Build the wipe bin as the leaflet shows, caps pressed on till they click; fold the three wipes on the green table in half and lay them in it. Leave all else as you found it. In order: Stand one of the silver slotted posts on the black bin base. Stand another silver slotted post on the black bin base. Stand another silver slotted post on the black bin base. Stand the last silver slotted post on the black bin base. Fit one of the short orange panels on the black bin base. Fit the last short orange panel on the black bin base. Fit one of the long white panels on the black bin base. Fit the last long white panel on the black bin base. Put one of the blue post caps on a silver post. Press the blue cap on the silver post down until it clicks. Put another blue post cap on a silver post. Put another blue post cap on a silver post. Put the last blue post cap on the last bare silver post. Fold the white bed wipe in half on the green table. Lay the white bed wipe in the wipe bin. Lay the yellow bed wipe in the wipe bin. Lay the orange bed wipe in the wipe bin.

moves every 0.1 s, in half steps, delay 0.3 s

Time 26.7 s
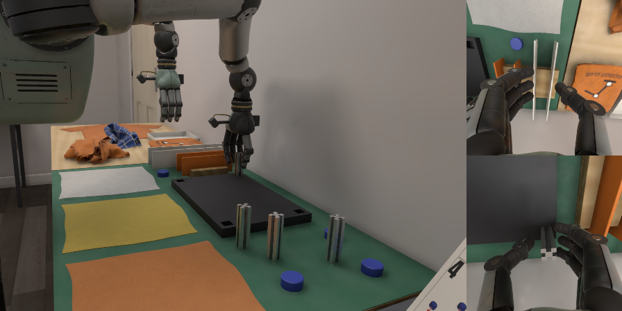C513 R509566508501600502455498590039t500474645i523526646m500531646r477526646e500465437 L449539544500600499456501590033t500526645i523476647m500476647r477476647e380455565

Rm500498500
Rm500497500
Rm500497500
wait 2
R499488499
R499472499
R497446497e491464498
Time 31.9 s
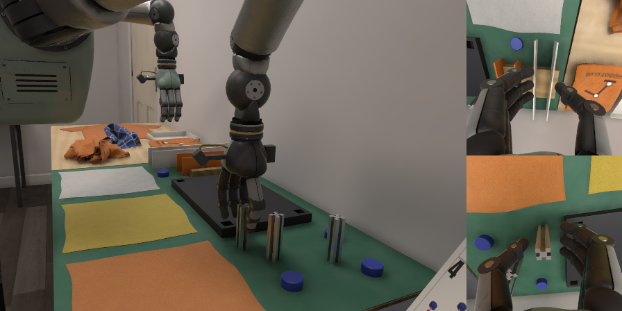C513 R507567407500600500462500592048t500467645i523532646m500532647r477532646e518461343 L449539544500600500456501590033t500526645i523476647m500476647r477476647e380455565

Rt500503499i500498500m500498500r500498500
Rt500514495i500493498m500493498r500493498
Rt500502500i500498500m500498500r500498500
Rt500502501i500496500m500496500r500496500
Rt500504499i500498500m500495499r500498500
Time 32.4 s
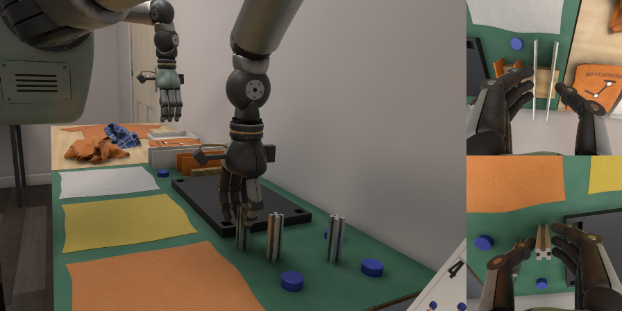C513 R507567407500600500462500592021t500480645i523518647m500518647r477518647e518461343 L449539544500600500456501590033t500526645i523476647m500476647r477476647e380455565

Rt500518492i500492497m500490496r500492497
Rt500526485i500488494m500486494r500488494
Rt500521489i500491496r500491496
Rt500515493i500494498m500479493r500494498
Rt500507498i500499501m500476492r500499501
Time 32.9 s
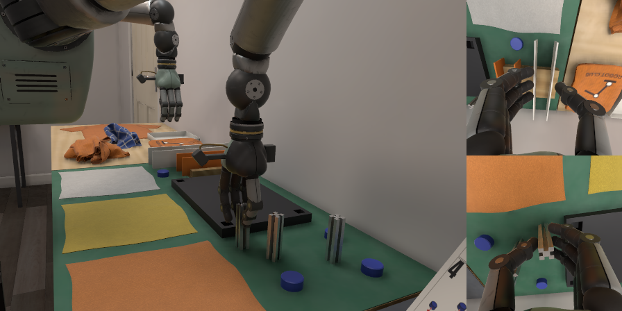C513 R507567407500600500462500592015t500485643i523513645m500517647r477513645e518461343 L449539544500600500456501590033t500526645i523476647m500476647r477476647e380455565

Rt500501501i500503502m500479493r500503502
Rt500497502i500507503m500488496r500507503
R499492499t500497501i500508503m500491497r500508503
R499482499t500498501
R499464501m500492497e493476496
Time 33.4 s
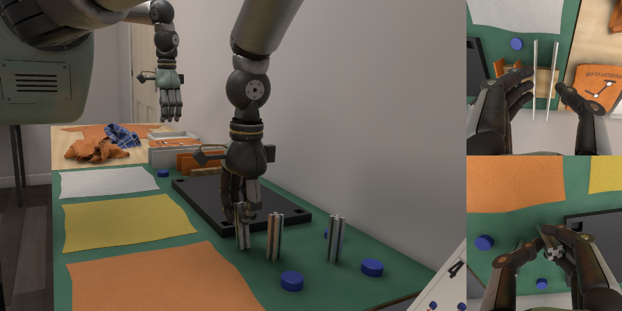C513 R507567407500600500462500592013t500490642i523505642m500521648r477505642e518461343 L449539544500600500456501590033t500526645i523476647m500476647r477476647e380455565

R495440506m500493498e489462498
R487440523t500504498e495460517
R475462548t500506498i500499500r500499500e511468553
R467484567499498501500t500507497m500493498e522474580
R464496573t500509496i500498499m500491497r500498499
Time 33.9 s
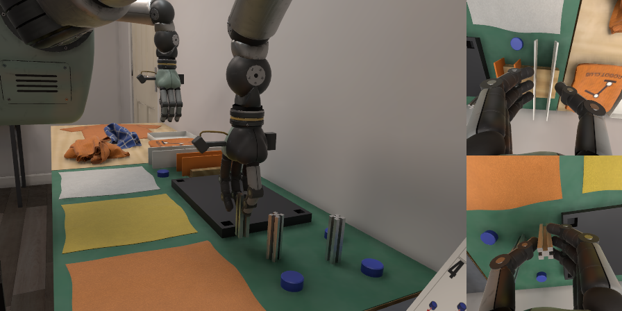C513 R507559408500600500462500593016t500484645i523513645m500517646r477513645e517456342 L449539544500600500456501590033t500526645i523476647m500476647r477476647e380455565

R464500573t500509496i500498499r500498499
R465500571501498501500t500509496i500498499m500490496r500498499
R462500571t500507498m500490497
R464500570t500503500i500501501m500491498r500501501e500494589
R465500571501498499500t500502500i500502501r500502501e496496591
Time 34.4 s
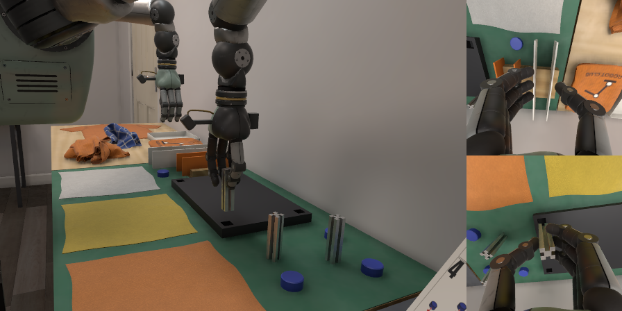C513 R500554425500600499461501592014t500486644i523511645m500518647r477511645e521450363 L449539544500600500456501590033t500526645i523476647m500476647r477476647e380455565

R465498571m500492497e493498585
R465500571501498501500e488502581
R465500571t500505498i500499500m500492497r500499500e486504579
R465500568e483506576
R464500570501498499500t500502500i500501501m500494499r500501501e480508576
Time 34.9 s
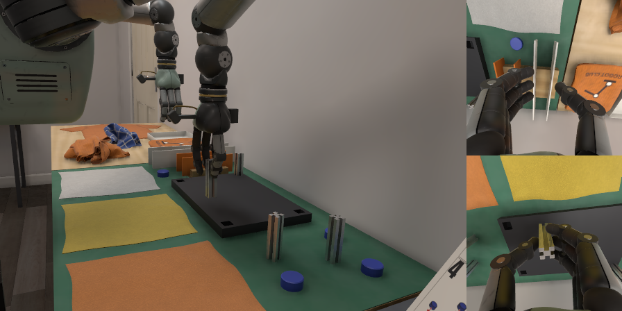C513 R490554445500600500460500592015t500485645i523512645m500517647r477512645e520449387 L449539544500600500456501590033t500526645i523476647m500476647r477476647e380455565

R465500571e475508575
R465500571501498501500e471506571
R467500570501498501500m500495498
R465500568t500503499
R464500570500498500500
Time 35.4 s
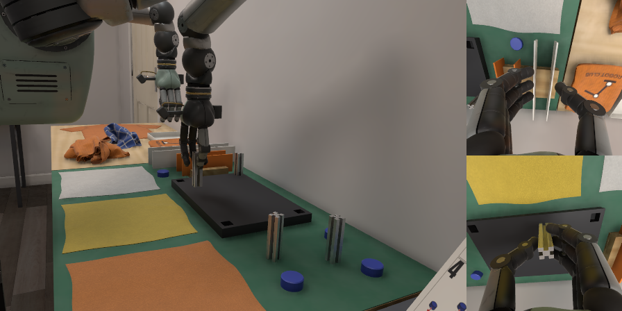C513 R481555465500600500458500591016t500484645i523512646m500517647r477512646e515450409 L449539544500600500456501590033t500526645i523476647m500476647r477476647e380455565

R467500570t500502499i500501500r500501500
R470498560m500496499
R479498538
R490498518t500501499i500501500m500497499r500501500
R496498504t500502499m500496499
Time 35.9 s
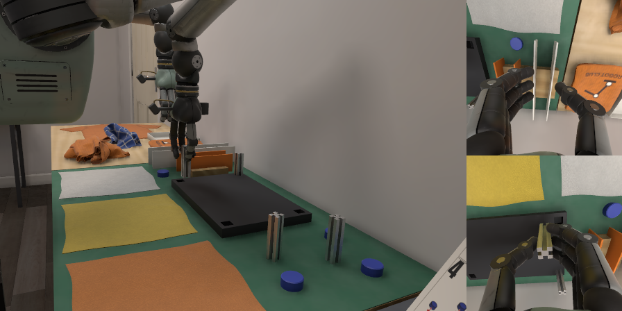C513 R472555485500600499457500590016t500484645i523513646m500517647r477513646e505452427 L449539544500600500456501590033t500526645i523476647m500476647r477476647e380455565

Rt500503499
Rt500504499i500499500r500499500
hold
Rm500495499
Rt500503499
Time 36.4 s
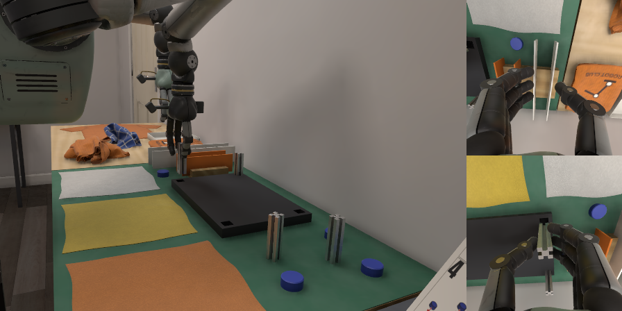C513 R469555491500600500457500590016t500483645i523514646m500517647r477514646e502453432 L449539544500600500456501590033t500526645i523476647m500476647r477476647e380455565

hold
hold
R500502494503498500500t500502499i500501500m500496498r500501500
R500504494
R498508496503500500500t500501499
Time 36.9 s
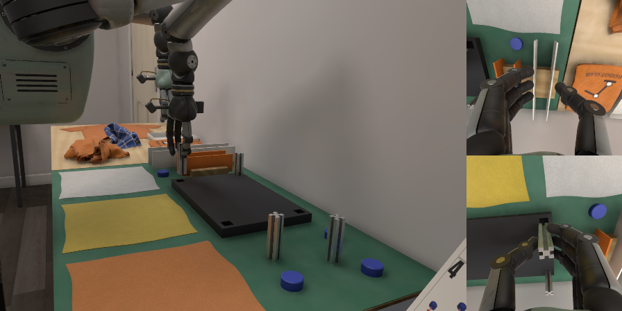C513 R469555491500600500457500590016t500484645i523513646m500517648r477513646e502453431 L449539544500600499456501590033t500526645i523476647m500476647r477476647e380455565

R497512494504500501500t500502499e501502499
R495514493506500500500t500503499m500495499e507506495
R497512494506500500500t500504499i500499500r500499500e506508497
R497508494e504508498
R498504496503500500500
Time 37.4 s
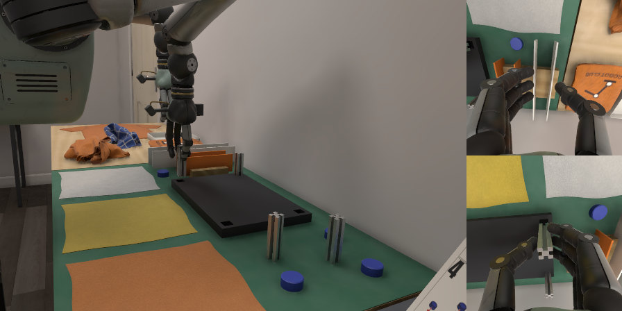C513 R469558490499600502456498590016t500483645i523514646m500517647r477514646e503454431 L449539544500600499456501590033t500526645i523476647m500476647r477476647e380455565

hold
R500500497t500503499
hold
hold
R497498497
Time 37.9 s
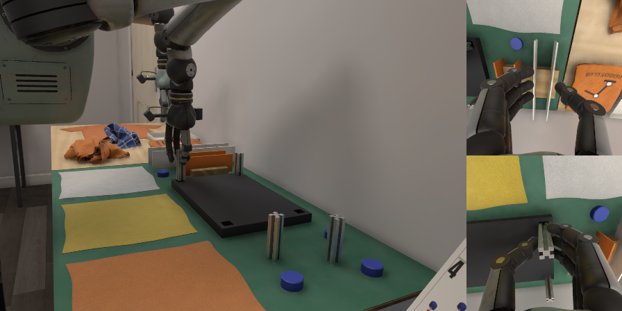C513 R468560490500600505456495590016t500484645i523513646m500517647r477513646e504455430 L449539544500600499456501590033t500526645i523476647m500476647r477476647e380455565

R496500499
R497502500
R499502499
R500502497
R500504497
R500504497
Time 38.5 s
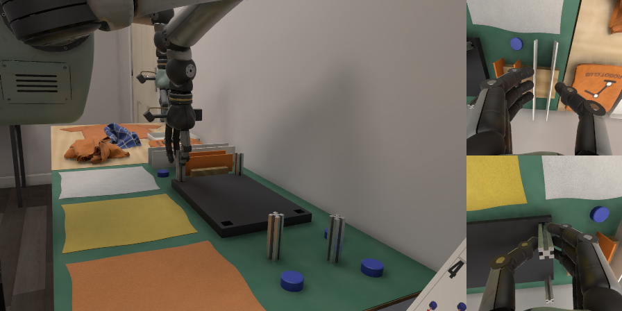C513 R468561490500600505456495590016t500484645i523513646m500517647r477513646e504456430 L449539544500600499456501590033t500526645i523476647m500476647r477476647e380455565

R499504499t500502499i500501500r500501500
R499506499m500496498
R500508497
R500508497
R497506497
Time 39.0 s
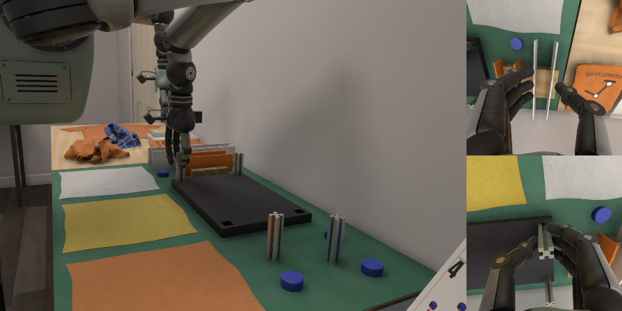C513 R468562490500600505456495590016t500484645i523513646m500517647r477513646e504457430 L449539544500600499456501590033t500526645i523476647m500476647r477476647e380455565

R497506497t500504499i500499500m500495499r500499500
R500506497
R500504497
R500502497
Rt500503499
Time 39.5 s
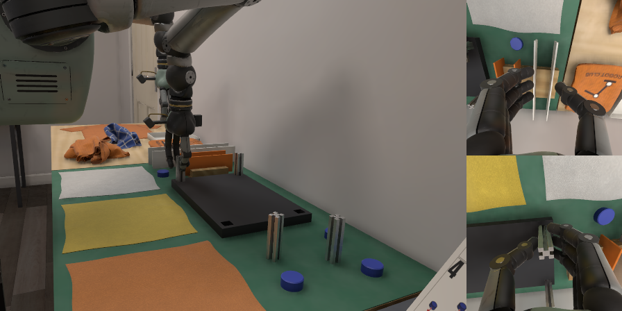C513 R468565490500600505456495590016t500484645i523513646m500517647r477513646e504458431 L449539544500600499456501590033t500526645i523476647m500476647r477476647e380455565

R499500499t500502499
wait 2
R500500497m500496499
Rt500501500m500499500
Rt500499500m500501500
Ri500501500r500501500
Rt500499500i500502500m500501500r500502500
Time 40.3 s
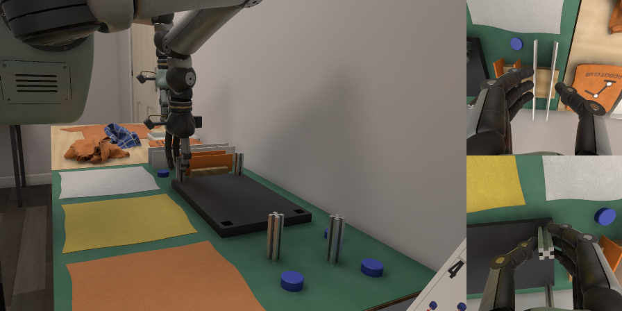C513 R468565490500600505456495590017t500484645i523513646m500518648r477513646e504459431 L449539544500600499456501590033t500526645i523476647m500476647r477476647e380455565

Rt500499500m500501500
Rt500497500i500504500m500503500r500504500
Rt500493500i500508500m500506499r500508500
Rt500490500i500511500m500508499r500511500
Rt500488500i500513500m500510499r500513500
Rt500489500i500512500m500510500r500512500
Rt500492500m500506500
hold
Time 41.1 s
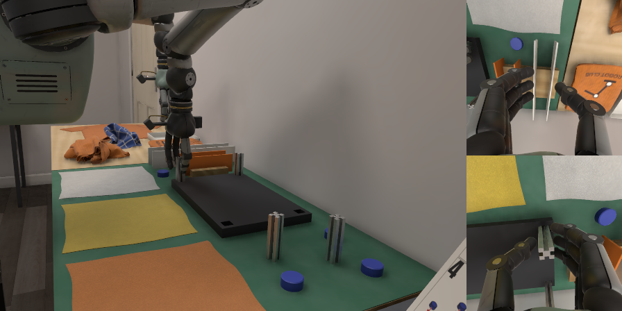C513 R468566490500600505456495590028t500477645i523520646m500523647r477520646e504459431 L449539544500600499456501590033t500526645i523476647m500476647r477476647e380455565

hold
hold
hold
R500486497
R498472496
R498448496
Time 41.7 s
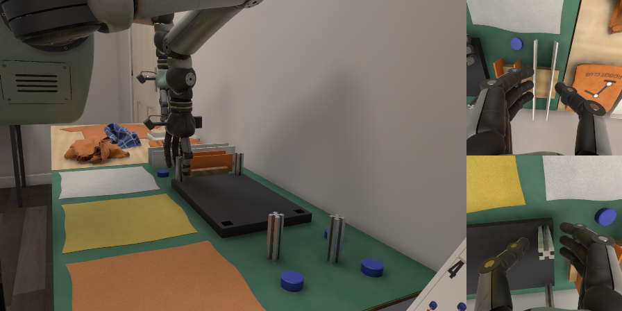C513 R468565490500600505456495590048t500466645i523532646m500532647r477532646e504459431 L449539544500600499456501590033t500526645i523476647m500476647r477476647e380455565

R501428493e496454483
R517430478
R531448460
R545472447
R554492438499500499500
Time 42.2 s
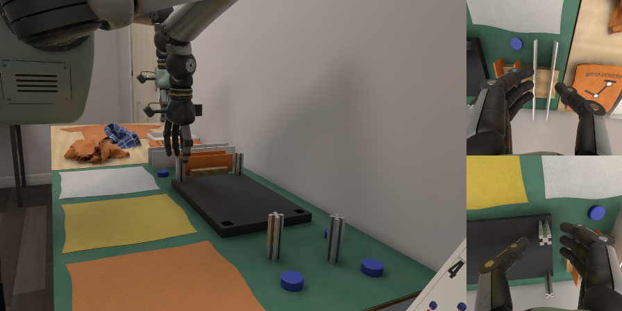C513 R468555490500600506456495590048t500466645i523532646m500532647r477532646e504452428 L449539544500600499456501590033t500526645i523476647m500476647r477476647e380455565

R555498434
R555498434497500500500e528492433
R553498435e525494434
R553498435e522498434
R553500435499500499500e519498434
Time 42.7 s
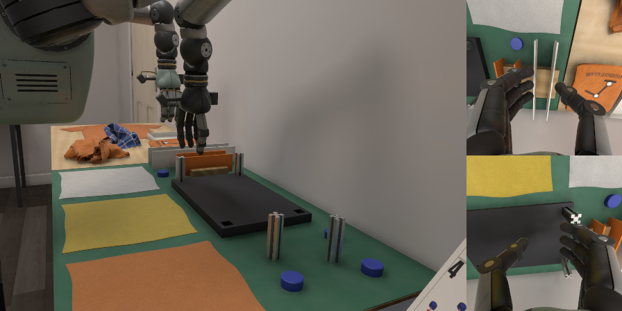C513 R480548476500600505456495590048t500466645i523532646m500532647r477532646e512448412 L449539544500600499456501590033t500526645i523476647m500476647r477476647e380455565

R553500435e516498431
R553498435e513500429
R553498435e511502429
R553500435e506502430
R555500434497500500500
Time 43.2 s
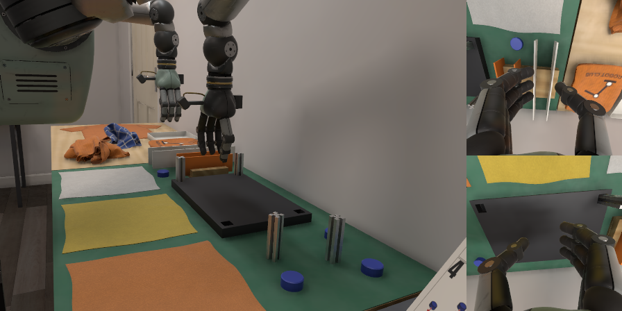C513 R495548459500600504456497590048t500466645i523532646m500532647r477532646e519446392 L449539544500600499456501590033t500526645i523476647m500476647r477476647e380455565

R555498434
R555498436
R553500435499500499500
R553498435e493504439
R553498435499500499500e490502442
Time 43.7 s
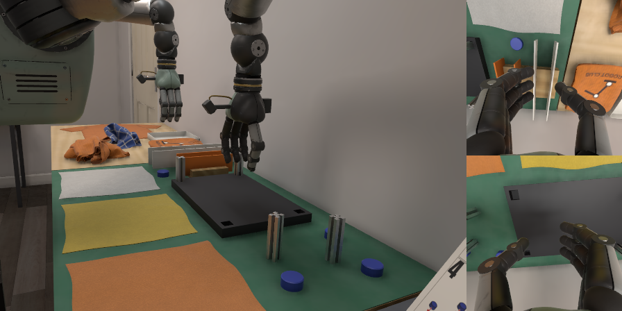C513 R510548441500600503456497590048t500466645i523532646m500532647r477532646e520447372 L449539544500600499456501590033t500526645i523476647m500476647r477476647e380455565

R553498435e489506447
R553500435499500499500e489508450
R556498435499500499500
R555498436
R553500435
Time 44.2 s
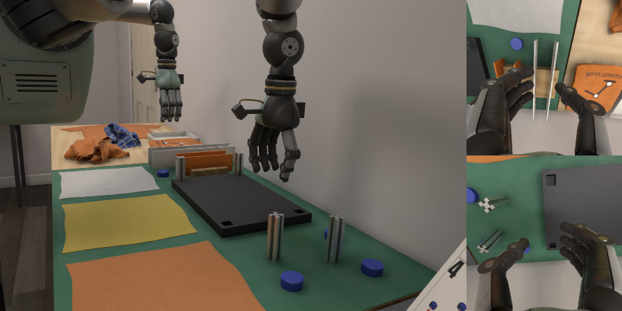C513 R525548424500600502456498590048t500466645i523532646m500532647r477532646e518448354 L449539544500600499456501590033t500526645i523476647m500476647r477476647e380455565

R553500435499500499500
R552502437e489506474
R545518444
R537540456499500499500
R521562473
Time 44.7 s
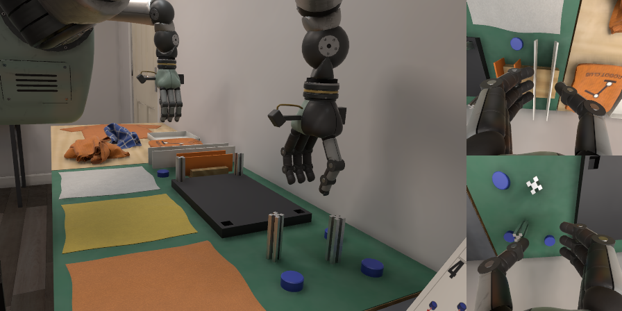C513 R540548407500600501456499590048t500466645i523532646m500532647r477532646e515452341 L449539544500600499456501590033t500526645i523476647m500476647r477476647e380455565

R507572493e517546508
R499558499e515540508
R497534500e507520504
R497514500e504510504
hold
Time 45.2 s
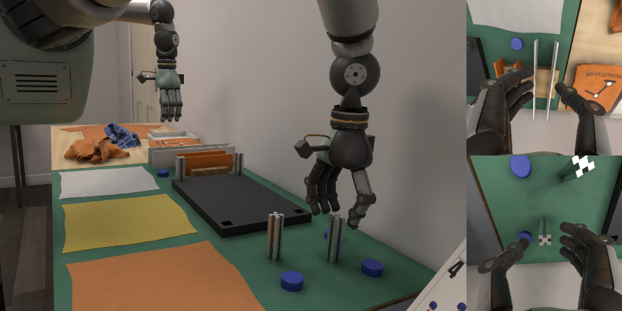C513 R549561397500600500456500590048t500466645i523532646m500532647r477532646e516459338 L449539543500600500456501590033t500526645i523476647m500476647r477476647e380455565

hold
hold
hold
hold
R497498500
hold
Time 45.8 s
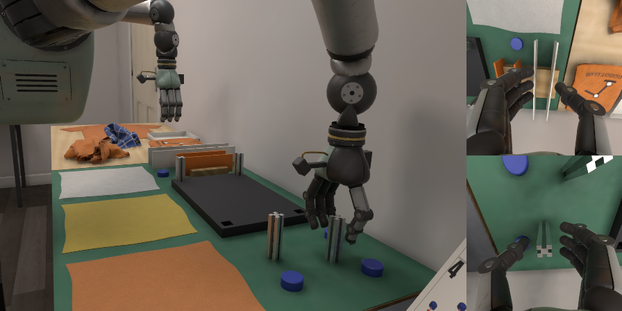C513 R548566397500600500456500590048t500466645i523532646m500532647r477532646e516462338 L449539543500600500456501590033t500526645i523476647m500476647r477476647e380455565

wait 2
Rt500503500i500497500m500496500r500497500
Rt500507500i500494500m500493500r500494500
Rt500510500i500490500m500490500r500490500
Rt500512500i500489500m500489500r500489500
Rt500512500i500489500m500488500r500489500
Rt500503499i500499500m500498499r500499500
Rt500513495i500494498m500493497r500494498
Rt500502500i500498500m500498500r500498500
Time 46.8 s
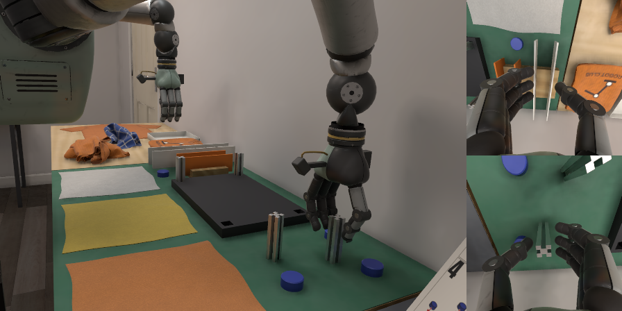C513 R548566398500600500456500590031t500475645i523524646m500523647r477524646e516462339 L449539543500600500456501590033t500526645i523476647m500476647r477476647e380455565

Rt500503501i500497501m500497501r500497501
Rt500496502i500498501m500502501r500498501
Rt500504499i500499500m500498499r500499500
Rt500515493i500494497m500493497r500494497
Rt500525488i500488495m500486495r500488495
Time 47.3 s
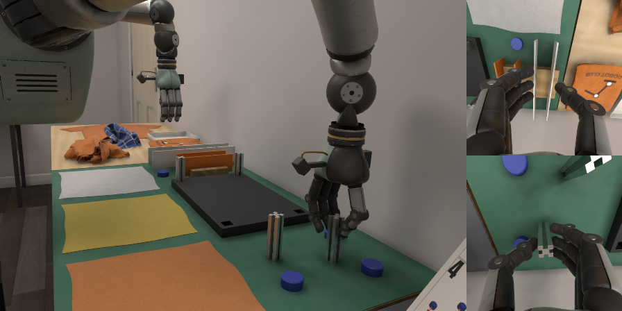C513 R548566398500600500456500590017t500482644i523517646m500517647r477517646e516462339 L449539543500600500456501590033t500526645i523476647m500476647r477476647e380455565

Rt500521490m500485495
Rt500515493i500494498m500482494r500494498
Rt500506498i500500501r500500501
Rt500500501i500505503m500487496r500505503
Rt500497502i500507503m500489497r500507503
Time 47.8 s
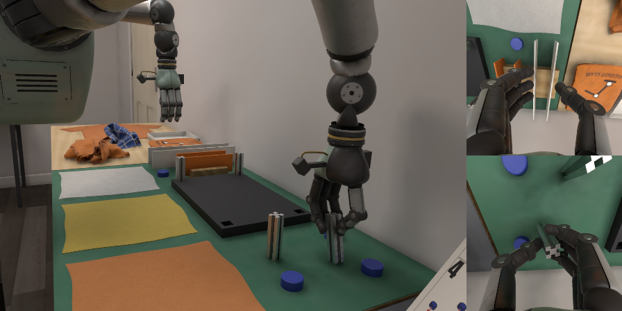C513 R548566398500600500456500590013t500491641i523507643m500522648r477507643e517462339 L449539543500600500456501590033t500526645i523476647m500476647r477476647e380455565

Rt500498501
R499494499t500498501i500505502m500492498r500505502
R499486499i500503501m500492497r500503501
R497468500m500493498
R497448503m500495498
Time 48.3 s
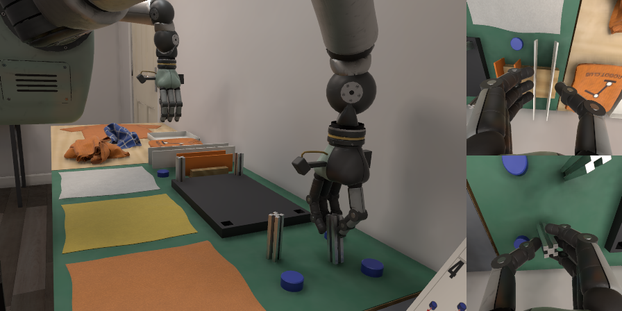C513 R548566397500600500456500590015t500487644i523511645m500519648r477511645e516462339 L449539543500600500456501590033t500526645i523476647m500476647r477476647e380455565

R497444516
R492458536t500503499m500495498
R491476551499500501500t500504499i500499500r500499500
R490492561t500505498m500494498e520484558
R490500564t500506498
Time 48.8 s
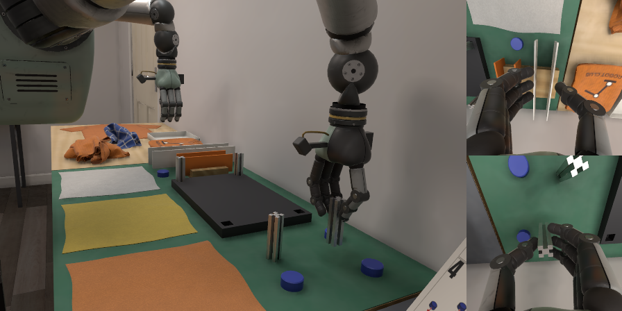C513 R548557399501600501456500590016t500484645i523514646m500517647r477514646e515458338 L449539543500600500456501590033t500526645i523476647m500476647r477476647e380455565

R489500566i500499499m500493497r500499499
R488500564t500507498i500498499m500492498r500498499
R489500563t500503499i500499500m500493498r500499500
R490500564t500501500i500501501m500494499r500501501
R490500564
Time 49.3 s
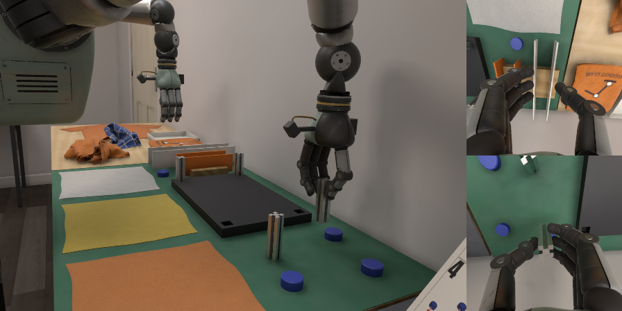C513 R546554415500600500456500590015t500484645i523513646m500517647r477513646e520455352 L449539544500600500456501590033t500526645i523476647m500476647r477476647e380455565

R489500563m500495498e509500562
R489500563e506498562
R490500553e504502555
R493500534i500501500m500496499r500501500e502502537
R498498517
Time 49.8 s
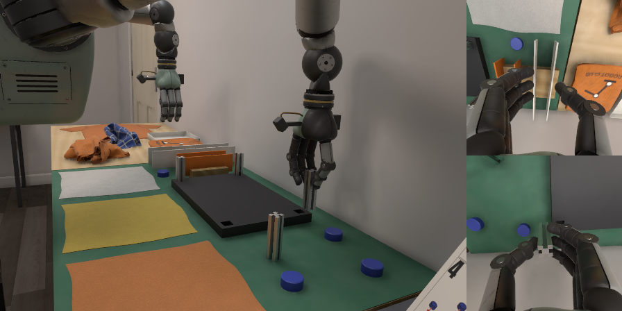C513 R544555433500600500456500590016t500483645i523513646m500517647r477513646e523455368 L449539544500600500456501590033t500526645i523476647m500476647r477476647e380455565

Rt500502499
Ri500501500m500496499r500501500
hold
Rt500503499
Ri500499500m500495499r500499500
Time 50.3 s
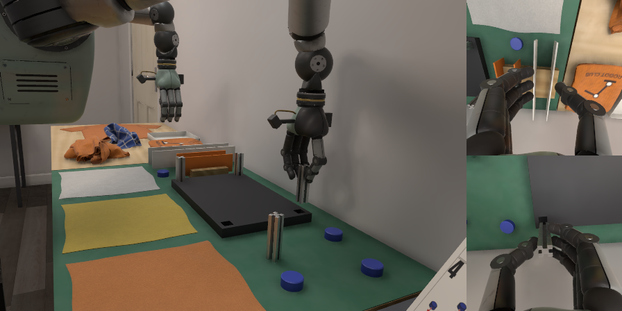C513 R542555442500600500456500590016t500483645i523514646m500517647r477514646e523455376 L449539544500600499456501590033t500526645i523476647m500476647r477476647e380455565

hold
R498500496500502500500
hold
hold
hold
